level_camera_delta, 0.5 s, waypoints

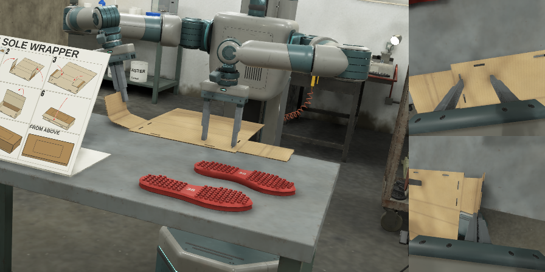R -217 395 1716, 29 95 -10, -90 30 30, 2. L 95 443 1536, 0 100 0, -95 0 32, 80. Base. Camera 1278, 3 27 96, 99 -12 0

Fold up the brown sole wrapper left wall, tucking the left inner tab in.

R524500492514500544499 L501506500500500500501 B500500500
